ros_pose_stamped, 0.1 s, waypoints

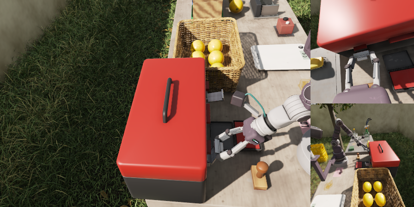R 302 62 136, 69 0 -72, 0 -100 0, 40. Camera 356 408 636, 18 -69 -70, -98 -13 -13
pose: {position: {x: 0.3020, y: 0.0624, z: 0.1357}, orientation: {x: -0.927, y: 0.001, z: -0.374, w: 0.001}}
gripper: {position: 0.0399}

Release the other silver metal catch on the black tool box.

pose: {position: {x: 0.2915, y: 0.0630, z: 0.1263}, orientation: {x: -0.924, y: -0.002, z: -0.383, w: 0.002}}
gripper: {position: 0.0280}
